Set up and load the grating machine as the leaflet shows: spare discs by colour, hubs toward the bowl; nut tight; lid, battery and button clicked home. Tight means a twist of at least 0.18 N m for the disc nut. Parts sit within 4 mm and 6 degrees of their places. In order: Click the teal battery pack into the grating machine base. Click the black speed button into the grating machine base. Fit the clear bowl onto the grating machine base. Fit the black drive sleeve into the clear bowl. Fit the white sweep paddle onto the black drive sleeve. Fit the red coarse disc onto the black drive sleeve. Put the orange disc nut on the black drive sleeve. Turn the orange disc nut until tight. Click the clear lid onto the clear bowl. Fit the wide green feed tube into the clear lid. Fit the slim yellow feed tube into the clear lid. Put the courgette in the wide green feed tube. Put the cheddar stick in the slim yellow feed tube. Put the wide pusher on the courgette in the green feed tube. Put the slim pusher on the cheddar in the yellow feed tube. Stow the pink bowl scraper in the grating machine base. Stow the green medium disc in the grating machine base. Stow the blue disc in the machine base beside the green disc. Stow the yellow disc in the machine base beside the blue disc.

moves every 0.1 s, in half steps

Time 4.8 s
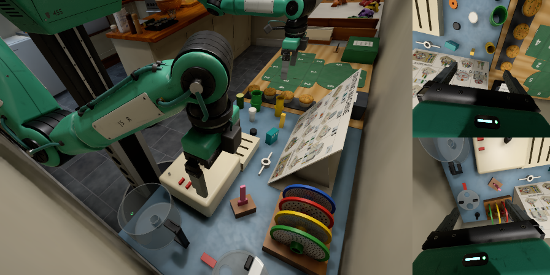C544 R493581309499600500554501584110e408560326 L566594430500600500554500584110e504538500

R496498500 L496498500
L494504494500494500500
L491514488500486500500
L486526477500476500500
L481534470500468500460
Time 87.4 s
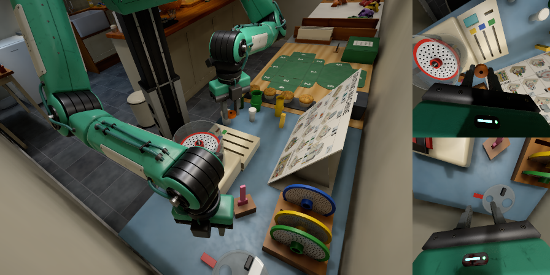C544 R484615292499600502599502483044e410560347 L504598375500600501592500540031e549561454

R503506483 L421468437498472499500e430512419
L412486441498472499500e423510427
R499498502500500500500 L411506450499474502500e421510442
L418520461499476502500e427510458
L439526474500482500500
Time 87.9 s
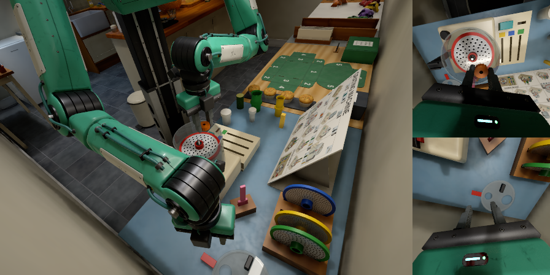C544 R484616289499600501598501481044e411559346 L482596360500600501579500561031e529565437

L461522487498490499500
L480512497
L496504502
hold
hold
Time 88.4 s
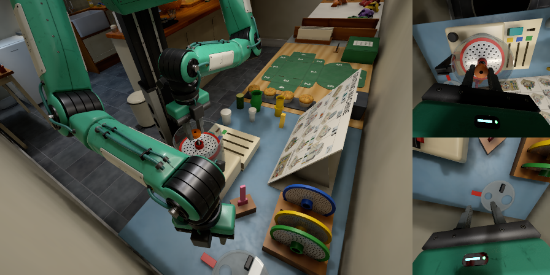C544 R485616290499600501598501481044e411559346 L477599358500600500576500565031e524565435

hold
hold
L502498504
R502496504
L502498504
hold
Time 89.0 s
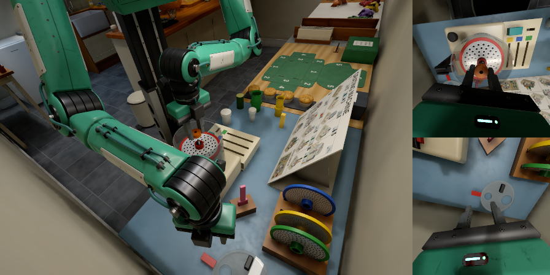C544 R485616290499600501598501481044e412559346 L477599358500600500576500565031e525565435

hold
R500498504
L501504503
L503514502
L505520503
L503520502
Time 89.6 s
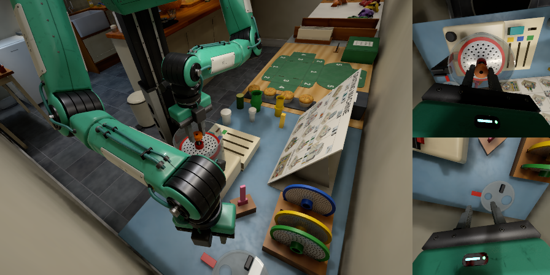C544 R485616290499600501598501481044e412559346 L478602358500600500576500565031e525566436

L501518503
L499516502
L501516503
L501518503
L500516500
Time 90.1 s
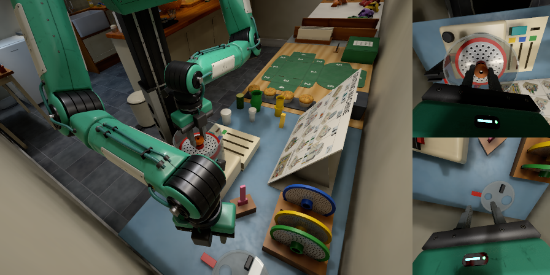C544 R485616290499600501598501481044e412559346 L478607359500600500576500565031e525566437

L500504500
L500502500
hold
hold
L500502500500544500505
L500502500500588500500
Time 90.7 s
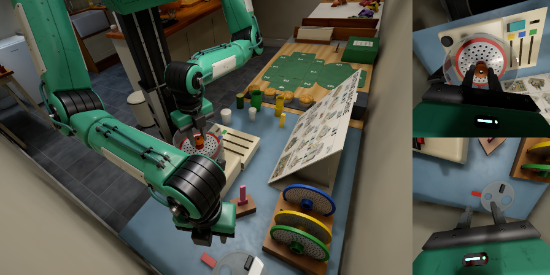C544 R485616290499600501598501481044e412559346 L478607359500600500588500548031e526565437

L500502500500610500500
L500502500500612500500e561460458
L500502500500612500500
L500502500500612500500
L500502500500612500500
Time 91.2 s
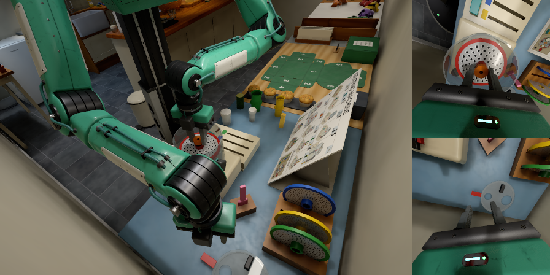C544 R485616290499600501598501481044e412559346 L478607358500600500587500451031e541556426

L500502500500612500500
L500502500500612500500
L500502500500612500500
L500502500499612502500e532448459
L500502500499614502500
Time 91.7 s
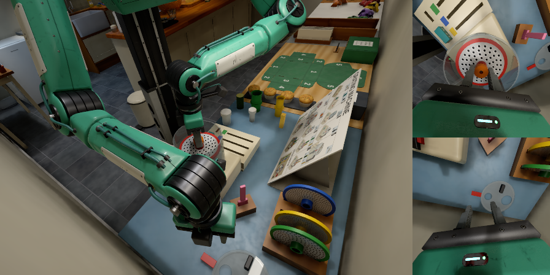C544 R485616290499600501598501481044e412559346 L478607358499600500506500400031e550544416

L502502501500614500500
L502502501498612499500
L502502501498612499500
L502502501498612499500
L502502501500612500500
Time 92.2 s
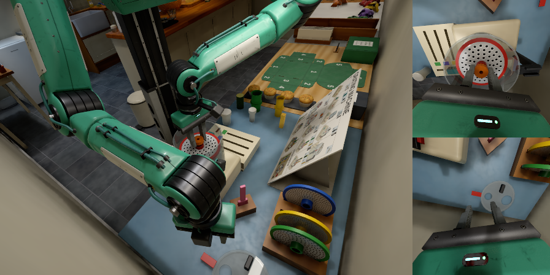C544 R485616290499600501598501481044e412559346 L477607358500600500418500442031e554531407

L502502501500612500500
L502502501500612500500
L502502501498614499500
L502502501498614499500
L502502501500606500500
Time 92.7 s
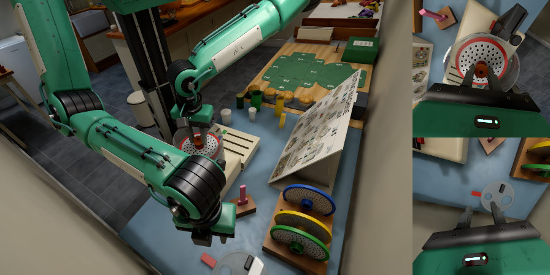C544 R485616290499600501598501481044e412559347 L477607358500600500408500539031e555520399

L502502501500566500500
L502502501500526500500
hold
hold
L502502501500502500511
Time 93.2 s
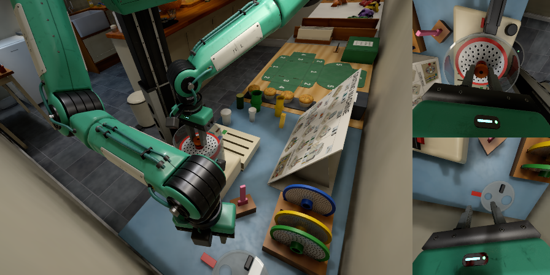C544 R485616290499600501598501481044e412559347 L477607358500600500417500556031e555517397

hold
L502500501500500500500
hold
L498496503500492500500
L500498504500456500500
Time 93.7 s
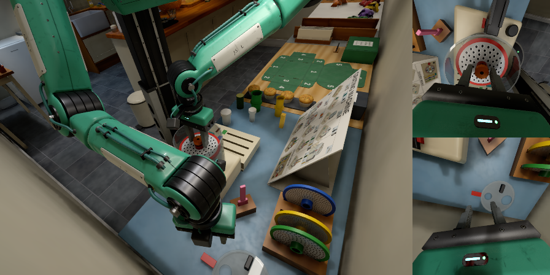C544 R485616290499600501598501481044e411559347 L478607358500600500414500552042e555517397

L500500504498418499500
L500500504498398499500
L501498503500392500500
L501498503500392500500
L499500502498392499500e498538527
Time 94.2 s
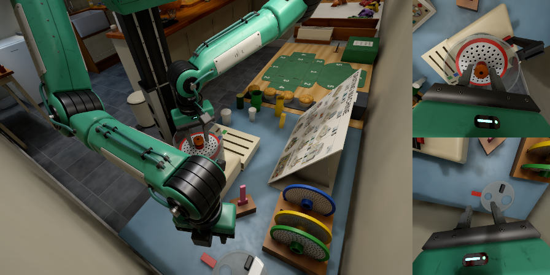C544 R485616290499600501598501481044e411559347 L478607358500600500408500462042e555527404

L499500502498394499500
L501498503500394500500
L501498503500392500500
L501500503498392499500
L500500504498392499500
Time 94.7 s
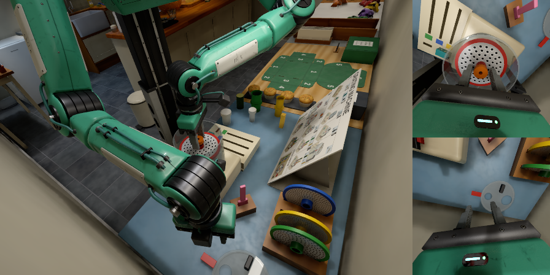C544 R485616290499600501598501481044e411559347 L478607358500600500480500402042e552538412

L498498503500392500500
L499498502500392500500
L499500502500394500500
L501500503500394500500
L501498503500392500500
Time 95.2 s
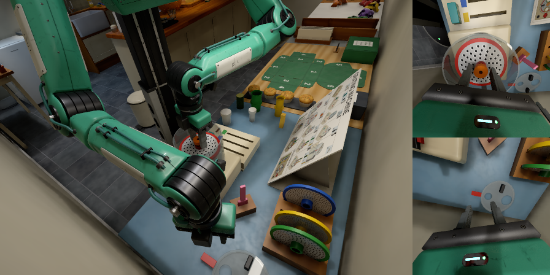C544 R485616290499600501598501481044e411559346 L478607358499600500571501429042e546550422

L499498502498392499500
L499498502498392499500e461536532
L499498502500394500500
L499498502500394500500
L500500504500394500500
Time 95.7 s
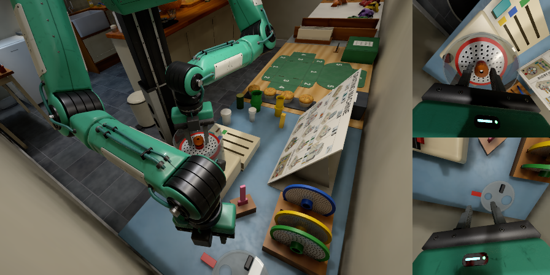C544 R485616290499600501598501481044e412559347 L478607358499600500598501519042e535561431

L500500504500392500500
L499498502498392499500e442528530
L499498502499394497500
L499498502500394500500
L501500503500392500500
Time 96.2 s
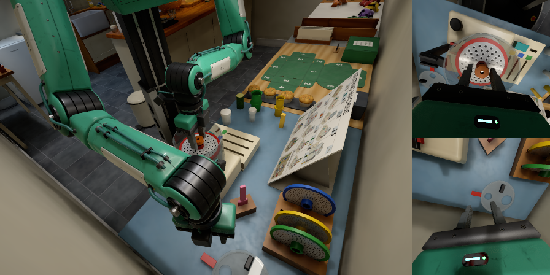C544 R485616290499600501598501481044e412559346 L478607358499600500538500592042e518568441

L501498503498392499500e429516524
L499498502498394499500
L499498502500394500500
L501500503500392500500e438502513
L501498503501392498500e474500505
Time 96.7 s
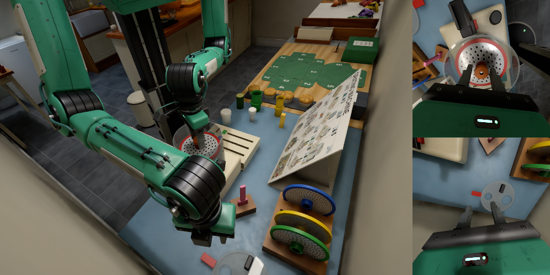C544 R485616290499600501598501481044e412559346 L477607358499600500444499583042e499571447

L502498501499400497500e494500499
L502498501498436499500e499500497
hold
L500498504
hold
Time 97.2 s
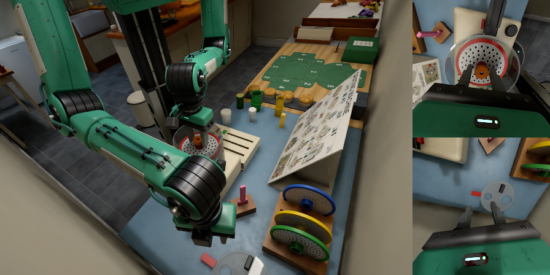C544 R485616290499600501598501481044e412559346 L478607358500600500417500556042e498571447

L501498503500500500486
hold
hold
R502498501 L502498501500500500495
L502498501500524500500
L502498501500568500500
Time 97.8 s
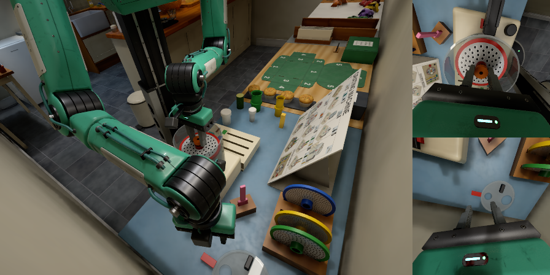C544 R485616290499600501598501481044e412559346 L477607358500600500421500561031e499571447

L502498501500602500500e581492475
L502498501500612500500
L502498501500614500500e587482466
L502498501500614500500
L503498499500614500500
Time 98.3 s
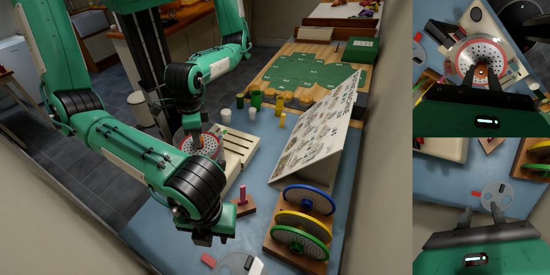C544 R485616290499600501598501482044e412559346 L477607359500600500505500600031e519568440

L503498499500614500500e575468459
L503498499500614500500
L503498499500614500500
L503498499498614499500
L501498498498614499500e558456456
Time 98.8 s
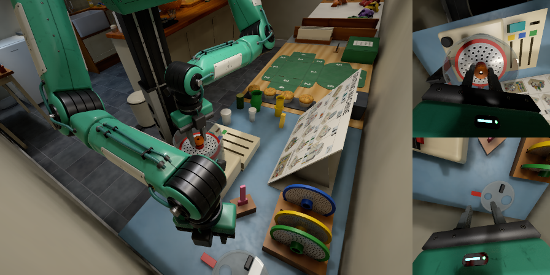C544 R485616290499600501598501481044e412559346 L477607359500600501588500548031e536560431

L501498498498614499500
L501498498498614499500
L501498498500614500500
L499498497500614500500
L499498497499614502500e535448456
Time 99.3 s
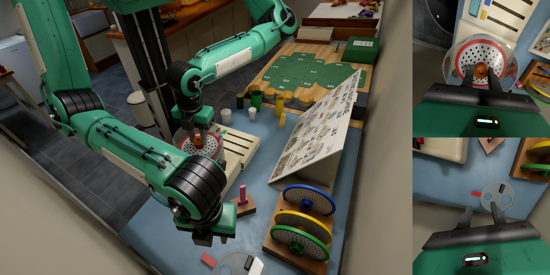C544 R485616290499600501598501481044e412559346 L478607359500600501586500450031e547549420

L499498497499614502500
L498498499499614502500
L498498499499614502500
L498498499499614502500
L497498501500614500500
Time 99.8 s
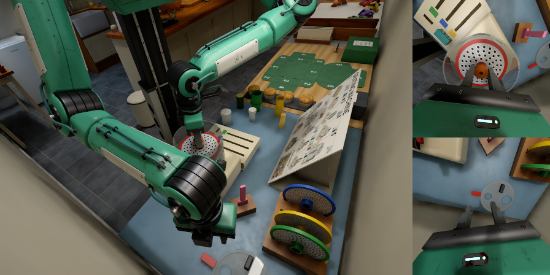C544 R485616290499600501598501481044e412559346 L478607358500600500502500400031e553536410

L497498501500614500500e511448460
L499498502499614502500
L499498502499614502500
L499498502500612500500
L499498502500612500500
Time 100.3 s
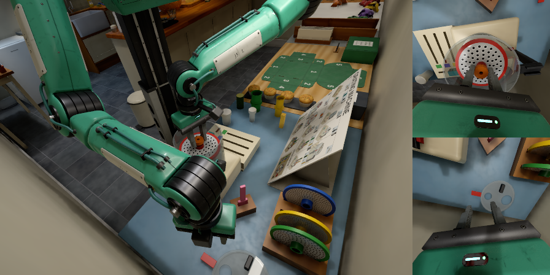C544 R485616290499600501598501481044e412559346 L478607358500600500415500447031e555524401

L501498503500612500500
L501498503500612500500e497452470
L501498503500612500500
L502498504500612500500
L502498504500612500500
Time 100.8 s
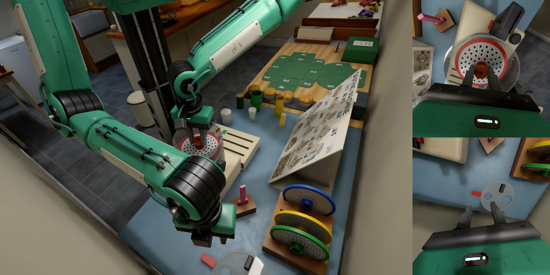C544 R485616290499600501598501481044e412559346 L477607358500600500410500544031e554512394

L502498504500588500500
L502498504500544500500
L503498502500512500500
hold
hold
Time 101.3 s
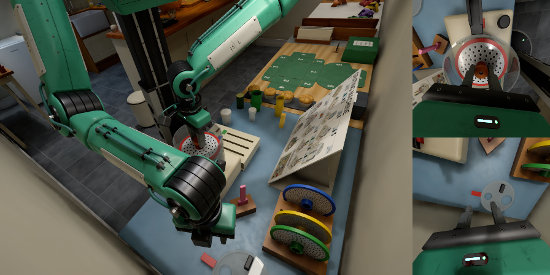C544 R485616290499600501598501481044e412559346 L477607358500600500435500576031e552509391

L503498502500498500512
hold
hold
hold
L500498504500476500500
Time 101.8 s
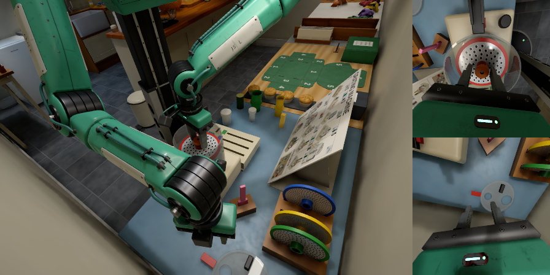C544 R485616290499600501598501482044e412559346 L478607358500600500435500576043e553508391

L500498504500436500500
L501498503500404500500
L501498503500394500500e508534521
L501498503498392499500
L501498503498392499500
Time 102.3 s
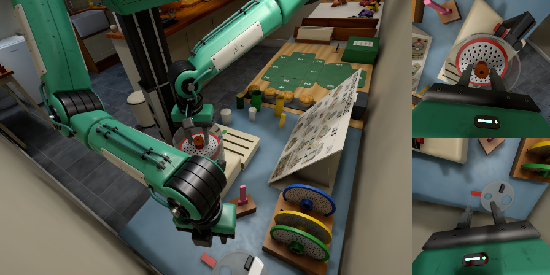C544 R485616290499600501598501481044e412559346 L478607358500600500400500507043e555516396

L498500503500392500500
L498500503500392500500
L501498503498392499500
L501498503498394499500
L499498502498394499500
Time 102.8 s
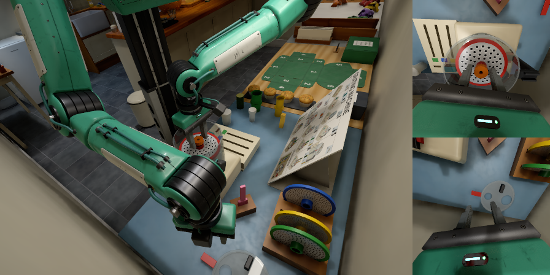C544 R485616290499600501598501481044e412559346 L478607358500600500439500421043e555528404

L501500503500392500500
L501500503500392500500
L501500503500394500500e487538529
L499498502498394499500
L499498502498392499500
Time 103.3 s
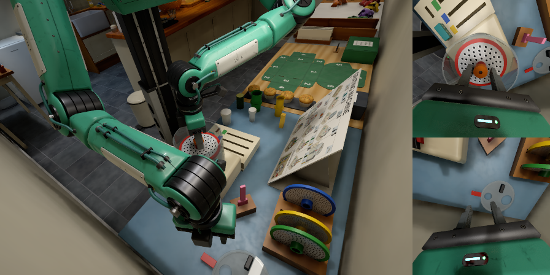C544 R485616290499600501598501481044e412559346 L478607358500600500532500405043e552539413

L498498503500392500500
L501498503500392500500
L501500503500392500500
L501500503498392499500e471540532
L499498502498394499500
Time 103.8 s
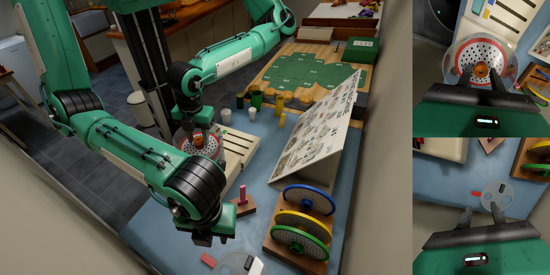C544 R485616290499600501598501482044e412559346 L478607358500600500597500474043e545551423

L499498502500394500500
L498498503500392500500
L498498503500392500500
L499498502498392499500e451534533
L502500501498394499500
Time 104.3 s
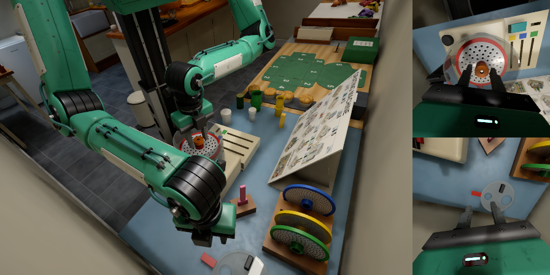C544 R485616290499600501598501481044e412559346 L478607358500600500575500566043e533562432

L501500503500394500500
L499498502500392500500e439528530
L499498502500392500500
L499498502498394499500
L500498504498394499500e428518529
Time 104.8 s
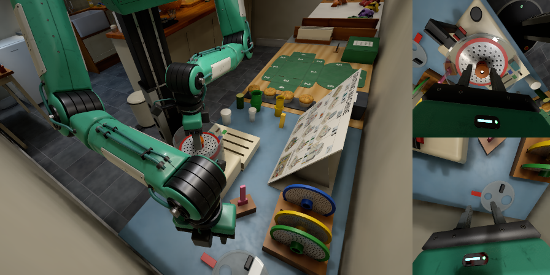C544 R485616290499600501598501481044e412559346 L478607358499600500487500599043e516569441

L501498503501394498500
L501498503500416500500
L499500502498458499500
hold
hold
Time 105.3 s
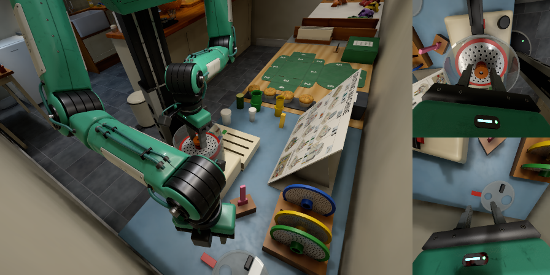C544 R485616290499600501598501481044e412559346 L477607358500600500435500576043e504571446

L501498503500500500500
L501498503500500500485
hold
hold
L502498501500500500495
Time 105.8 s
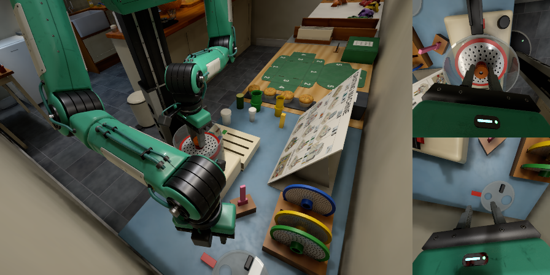C544 R485616290499600501598501481044e412559346 L477607358500600500435500576031e504571446

L502498501500524500500e525498490
L502498501498566499500
L502498501498596499500e576486472
L502498501500606500500
L502498501500610500500
